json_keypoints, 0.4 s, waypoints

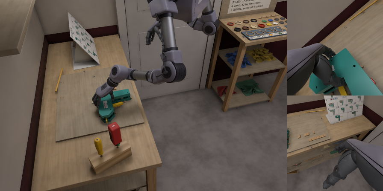R 222 -64 1049, -37 43 -82, 92 6 -39, 96, tips 15 -12 123, 26 105 124, 5 106 125, -16 106 122, -40 102 103. L 269 468 926, 0 0 -100, -73 -68 0, 76, tips 15 -3 125, 25 -94 126, 5 -94 125, -15 -93 121, -37 -91 109. Base. Camera -431 1170 1846, 39 -62 -68, -87 -50 -4
{"right": {"points": [266.4, -116.5, 1147.5, 168.5, -67.7, 1071.4, 275.4, -61.0, 1026.7], "thumb": [15.0, -12.0, 123.1], "index": [25.9, 105.4, 124.4], "middle": [5.0, 106.3, 125.3], "ring": [-16.1, 106.2, 121.7], "little": [-39.7, 102.0, 103.2]}, "left": {"points": [269.0, 468.0, 1046.4, 233.7, 435.8, 926.4, 304.0, 501.0, 926.5], "thumb": [14.5, -2.8, 124.7], "index": [24.8, -93.9, 126.3], "middle": [5.0, -93.6, 125.3], "ring": [-14.9, -93.4, 121.3], "little": [-37.2, -90.5, 108.5]}, "base": [0.0, 0.0, 0.000]}

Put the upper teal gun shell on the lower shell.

{"right": {"points": [266.5, -116.4, 1147.6, 168.6, -67.6, 1071.5, 275.4, -60.9, 1026.8]}, "left": {"points": [267.9, 468.0, 1034.8, 238.9, 440.5, 914.7, 298.3, 495.4, 915.0], "thumb": [14.5, -23.8, 123.8], "index": [24.0, -86.6, 127.0], "middle": [5.0, -85.3, 125.2], "ring": [-15.0, -87.6, 121.5], "little": [-36.7, -90.8, 108.6]}}
